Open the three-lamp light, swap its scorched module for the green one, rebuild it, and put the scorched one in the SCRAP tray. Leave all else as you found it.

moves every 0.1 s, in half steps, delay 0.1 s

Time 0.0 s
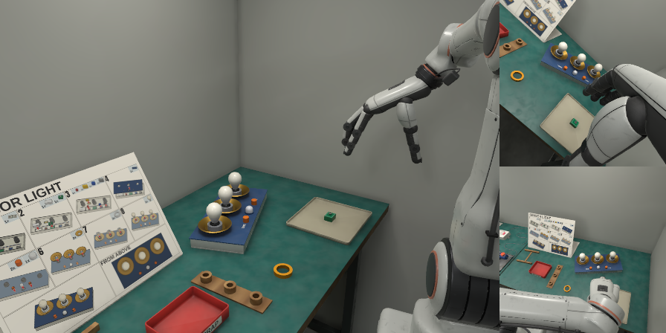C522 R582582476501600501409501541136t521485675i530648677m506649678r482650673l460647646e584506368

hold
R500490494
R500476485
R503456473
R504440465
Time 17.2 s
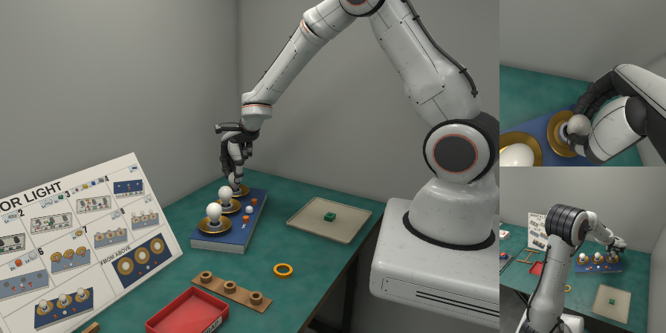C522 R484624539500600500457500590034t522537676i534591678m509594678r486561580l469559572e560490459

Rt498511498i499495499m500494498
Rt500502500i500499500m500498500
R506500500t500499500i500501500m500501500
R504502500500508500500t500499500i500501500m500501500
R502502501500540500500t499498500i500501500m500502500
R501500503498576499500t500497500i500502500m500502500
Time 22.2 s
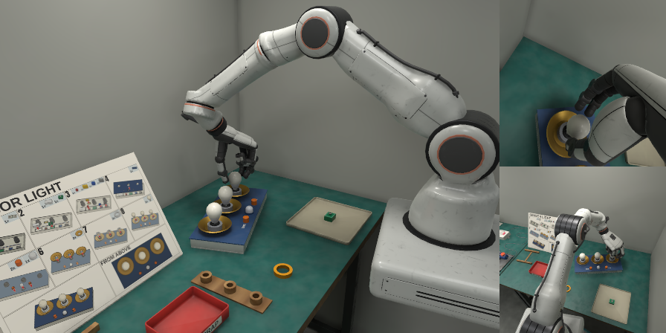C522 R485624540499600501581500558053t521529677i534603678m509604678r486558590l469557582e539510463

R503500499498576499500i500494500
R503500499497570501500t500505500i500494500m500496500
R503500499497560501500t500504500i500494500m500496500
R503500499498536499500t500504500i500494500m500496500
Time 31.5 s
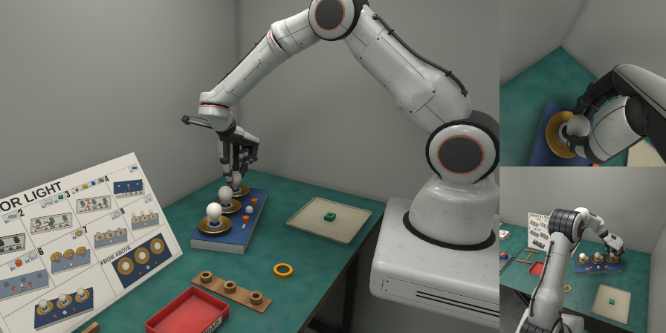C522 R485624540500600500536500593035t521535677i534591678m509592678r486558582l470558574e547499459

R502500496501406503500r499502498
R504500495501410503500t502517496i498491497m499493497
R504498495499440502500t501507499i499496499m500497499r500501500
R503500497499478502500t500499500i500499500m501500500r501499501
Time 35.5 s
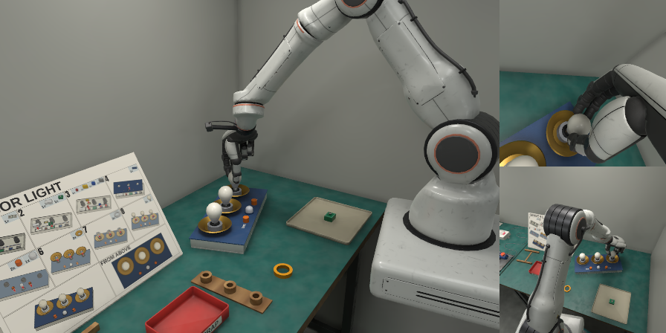C522 R485623539501600500466501594034t522538676i534592678m509595678r486561580l469560573e558490458

Ri500501500m500501500
R503500499499500502500t499498500i500501500m500502500
R503500499499520502500t499498500i500502500m500502500r500501500
R502498501500558500500t499497500i500502500m500503500
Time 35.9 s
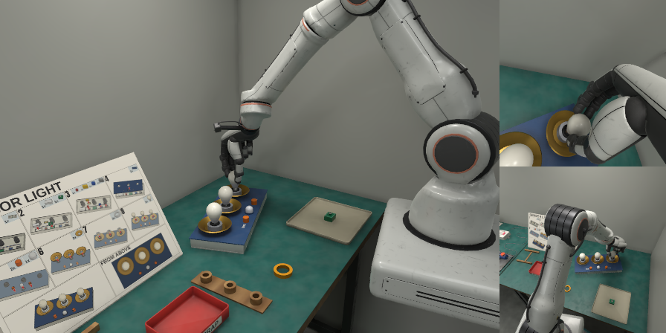C522 R485623539500600500460500592039t522535676i534594678m509597678r486560580l469560572e560489459

R501496503500586500500t500494500i499509500m500507500r500499505l501498504
R499496502502594501500t500495500i499509500m500506500l500499505
R502498501501594498500t500497500i500506500m500503500r500496506l501497508
R501498498499594497500i500501500r500498507l500499505
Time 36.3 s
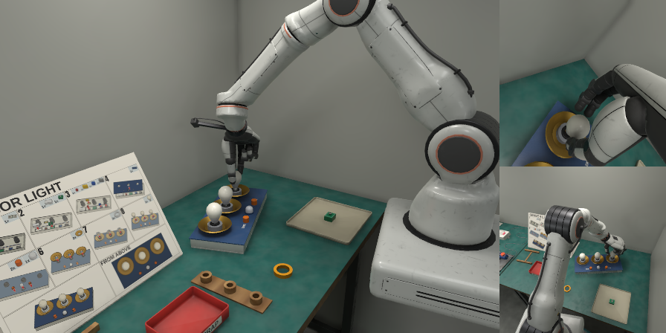C522 R485623540499600500522500598052t521530676i534603678m509603678r486559585l469558577e552494458

R501500498499592497500r500499506
R501500498499590497500r499501505l500500502
R502500496499590497500r500500503l501500502
R503500499499584497500t500503500i500497500m500497500r500500502l501499503
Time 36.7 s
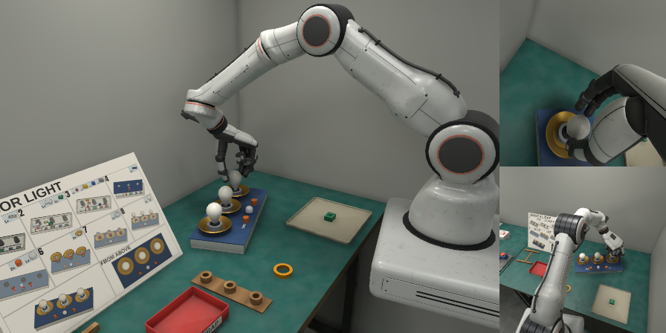C522 R485623540499600500579500561052t521529676i534603678m509603678r486557592l469557582e540509462

R503500499498578499500t500505500i500495500m500495500
R503500499497570501500i500495500m500495500
R503500499497564501500t500504500i500495500m500495500
R503500499498542499500t500503500i500495500m500495500
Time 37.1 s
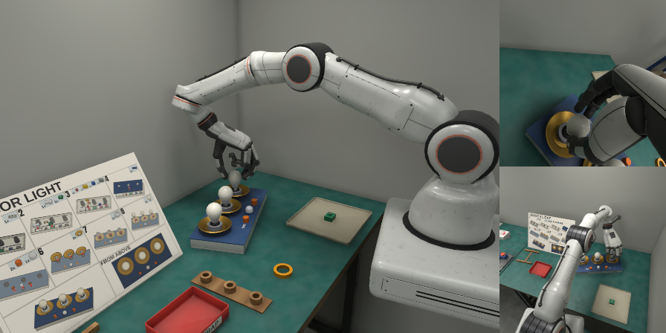C522 R486623540500600501600500508043t521534676i534598678m509598678r486557594l470556584e533528471

Rt500504500i500495500m500495500
R502498496499502502500t500499500i500495500m500499500
Ri500495500
R501500498500500500500t500503500i500499500m500498499
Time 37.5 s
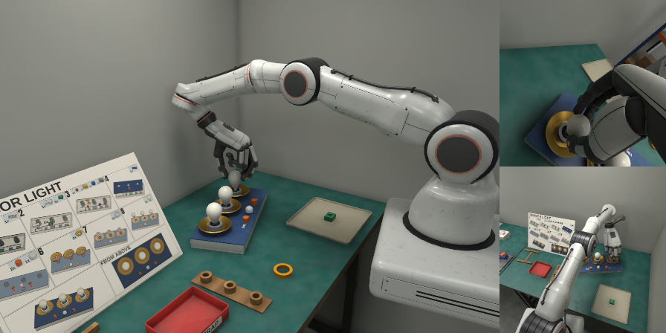C522 R486623540500600500600500495038t522535677i534592678m509596678r486557594l470556584e532537474

Rt500511498i499497499m500495498r500501498l501500498
Rt501517496i499494498m499492497r500500496l501501496
R503498499500496500500t501517496i499493498m499491497r500500496
R503498499500474500500i499493498r500500496l501501496
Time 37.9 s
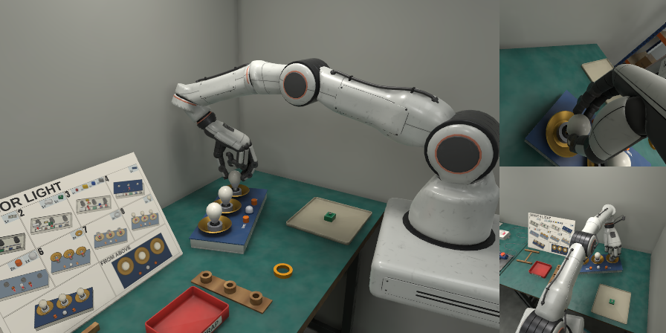C522 R486623540500600500600500495035t522537676i534592678m509595678r486557591l470557581e532537474

R501498498500450500500t501515497r500500496l501501497
R502498496500438500500t501517496i499493498m500491497r500500496l500501497
R501498498502428501500t501518496i499492498r500501496l500500497
R501498498502420501500m500491497r499501496l500501497
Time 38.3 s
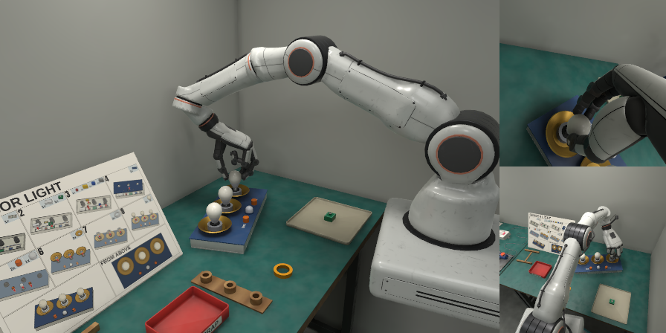C522 R485623540500600500594500533034t522537676i534591678m508594678r486557586l470558577e534524469

R501498498502414501500r499501496l500501497
R503498499502412501500
R503498499502408501500t500518495r500502497l500501498
R503498499500406500500
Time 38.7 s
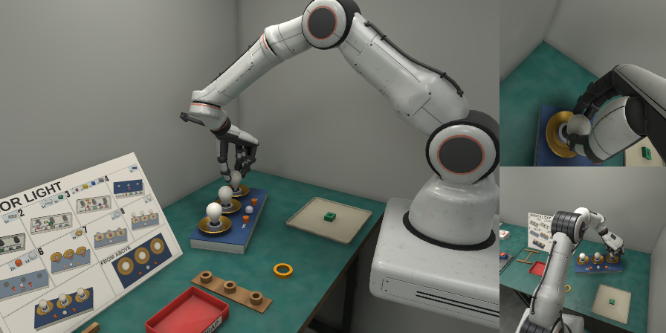C522 R485623539500600500546500589034t522537677i534591678m509594678r486558581l469559573e545501459

R503498497500408500500
R503498497502408501500r499502499
R503498497501406503500
R503498497501418503500t499512497i499495498m500494498r500501500
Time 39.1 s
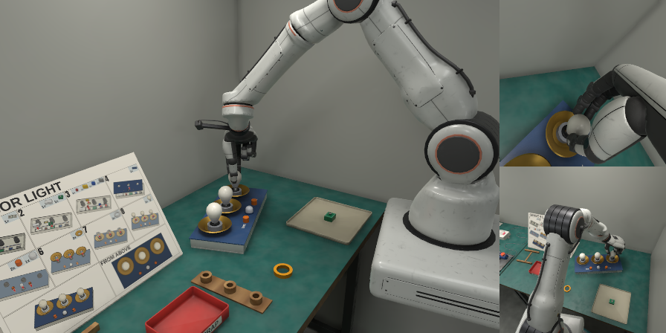C522 R485623539501600500477500597034t523537676i534591678m509594678r485561580l469560573e557491458

R503498497501456503500t500503500i500499500m500499500r500499500
R504498500499488502500t500499500i500501500m500501500
R504500500499498502500t500498500i500501500m500501500r500499500
R503500499499512502500t500498500i500501500m500501500
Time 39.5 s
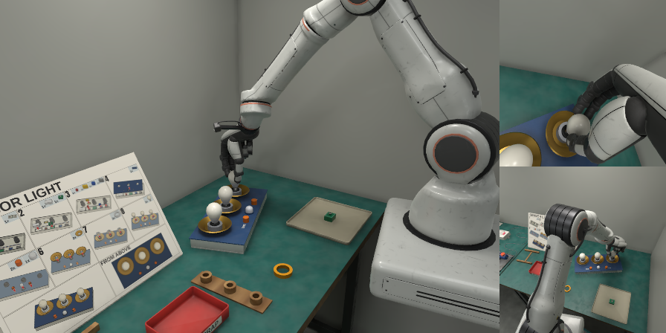C522 R485623539500600500458500591037t523536677i534593678m509596678r486560580l469560573e560489458

R502498501500548500500t500498500i500502500m500502500
R502498501500580500500t500494500i499509500m500507500r500499503l500499502
R500498500500592500500t499494500i499511500l501497507
R501498503501594498500t499496500i499508500m500504500r500498508l500498504
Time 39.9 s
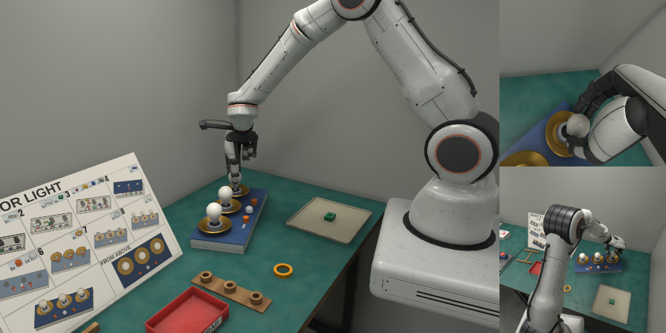C522 R485623539499600500498500600048t523531676i534599678m509601678r486559582l469559574e556491457

R502498501501594498500t499500500i500502500r500499505l501497505
R503498499499594497500i500499500r500499504l501498504
R501498498499590497500r500500503l501498504
R501500498499590497500r500500503l501500503
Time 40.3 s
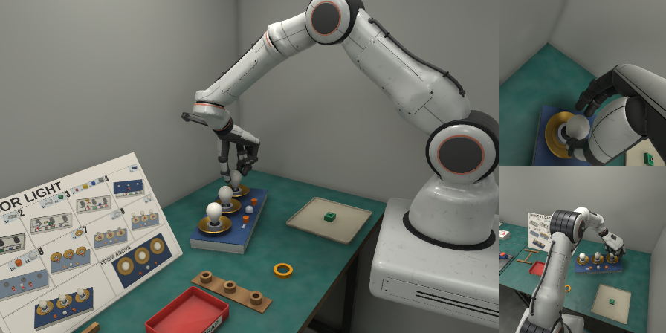C522 R485623540499600500565500576052t522530676i534604678m509603678r486557588l469555581e544503460

R501500498498586499500t500501500i500498500m500498500r500500505l501501503
R501500498498578499500t500504500i500495500m500495500
R503500499498570499500t500504500i500495500m500495500
R503500499498568499500t500504500i500494500m500495500
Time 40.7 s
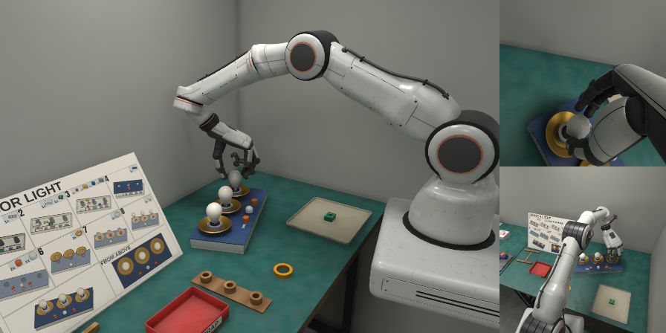C522 R485623540500600501597500524046t522532676i534600678m509600678r486557593l470556584e535522468

R502500501497550501500t500503500i500495500m500495500
R503502499497522501500t500503500i500494500m500495500
Rt500504500i500494500m500499500
Rt499500500i500499500m500499500
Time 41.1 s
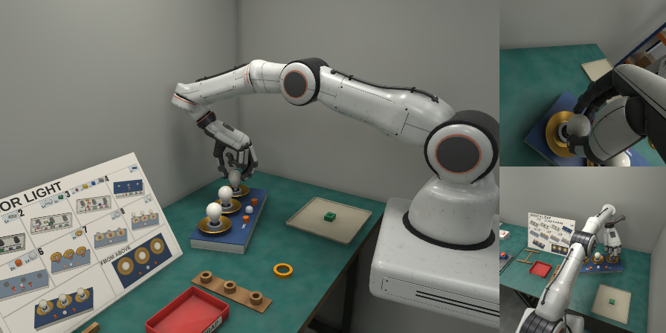C522 R486623540500600500600500495038t522535677i534594678m509595679r486557594l470556584e532537474

Rt500507498i499497498m500496498r500500498l500500499
Rt501514497i499494498m500492497r500500496l500500496
Rt501513497r500500496l501500496
Ri499494499r500500496l501501496
Rt501513497i499493498r500500496l501501496
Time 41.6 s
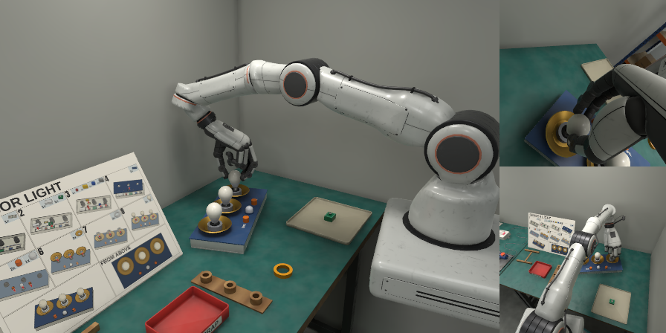C522 R486623540500600500600500495036t522537676i534593678m509594678r486557589l470556580e532537474

R503496497r500500496
Rt501514497m500493498r500501496l500501497
Rt501515497m500493498r500501496l500501497
Rt501517496i499492498m500492497r499501496l500501497
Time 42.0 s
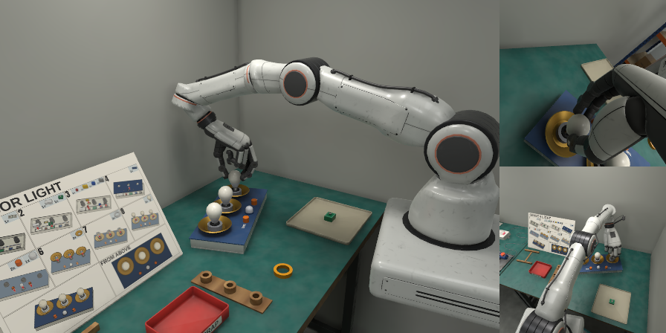C522 R486623540500600500600500495035t522536676i534592678m509593678r486557585l470557576e532537474

Rt501518496r499501497l500501497
R503496499500494500500r499502498
R503496499500468500500r500502498l500501498
R503496499502444501500
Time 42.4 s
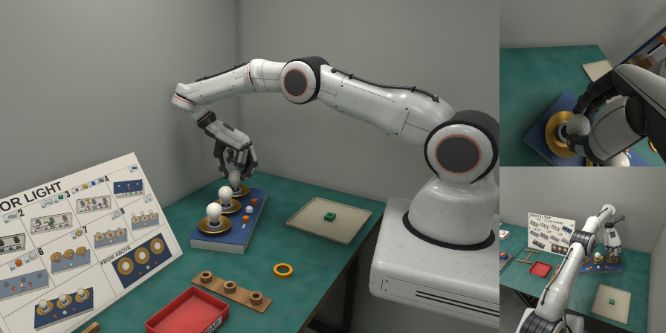C522 R486623540500600499600500500035t522537676i534592678m509593678r486559581l469559573e532536474

R503496497502432501500r500502499
R503496499500424500500
R501496498500416500500
R501496498502412501500
